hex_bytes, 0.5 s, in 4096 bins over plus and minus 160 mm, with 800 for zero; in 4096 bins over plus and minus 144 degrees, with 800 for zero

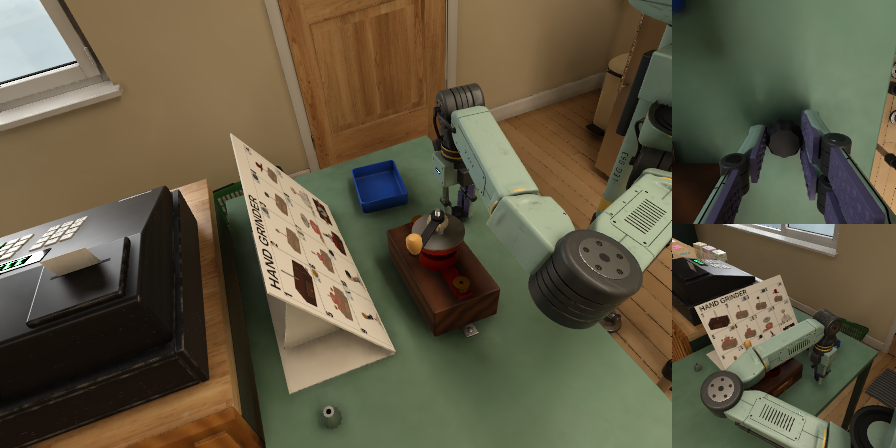R 149 643 668, 0 100 0, 95 0 30, 28. Base. Camera 672, -12 69 72, 98 17 0

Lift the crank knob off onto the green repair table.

8088038527FE7FF80AA6A800800800
